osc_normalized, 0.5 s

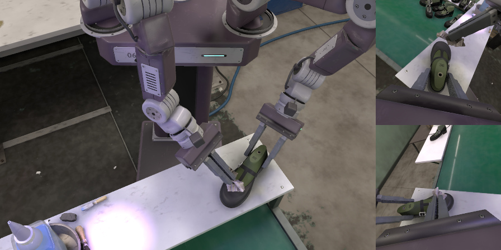R 406 137 86, 34 62 -71, 75 -63 -19, 4. L 324 228 47, 49 -44 -75, -64 -77 3, 47. Camera 807 36 859, -59 0 -81, 0 100 0

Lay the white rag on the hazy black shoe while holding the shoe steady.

[-0.030, 0.097, -0.023, -0.001, 0.009, 0.018, 1.00, 0.000, -0.001, 0.000, 0.000, 0.000, 0.000, 0.31]
